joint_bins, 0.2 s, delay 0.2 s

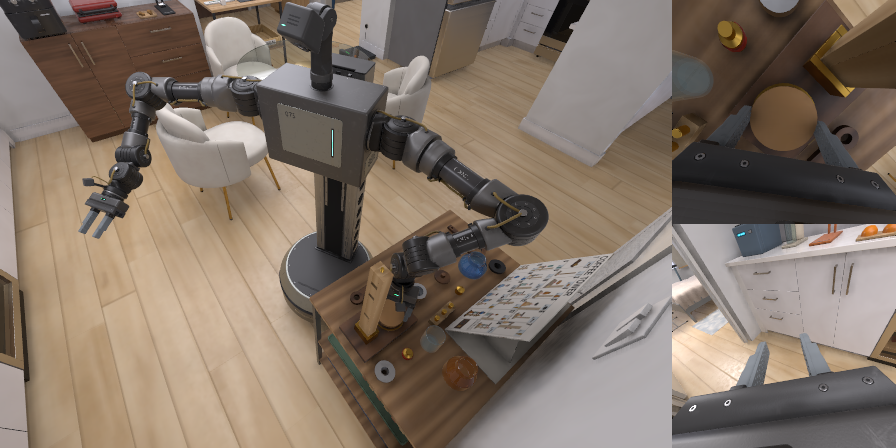R joints 84 79 -120 100 17 -15 -92, 617 -531 190, 94 10 -33, 10 -99 0, 44. L joints 91 68 -121 128 -58 -28 -36, 387 406 55, 21 1 -98, 1 -100 -1, 88. Torso joints 711. Base. Camera 829 402 953, -59 -26 -77, -43 90 2

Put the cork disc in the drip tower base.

128 128 128 128 128 128 128 102 126 127 128 127 130 127 127 192 128 128 128 128
